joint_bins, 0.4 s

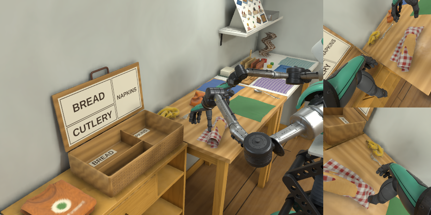R joints 69 28 -65 91 42 -78 48, 582 -59 935, -6 0 -100, 99 12 -6, 75, tips 14 2 125, 21 92 126, 4 92 125, -13 92 122, -27 91 108. L joints 54 59 -44 108 66 -73 14, 517 231 963, -8 4 -100, -90 42 9, 85, tips 15 3 125, 21 -97 125, 4 -97 126, -13 -98 121, -27 -95 107. Torso joints 272. Base. Camera -87 1342 1712, 54 -70 -46, -80 -61 0

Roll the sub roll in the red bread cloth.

120 134 119 153 106 139 148 233 129 122 128 128 132 128 128 133 128 128 134 128 128 132 126 128 128 128 129 128 128 129 227 128 128 128 128 128 128 128 128 128 128 128 128 128 128 128 128 128 128 128
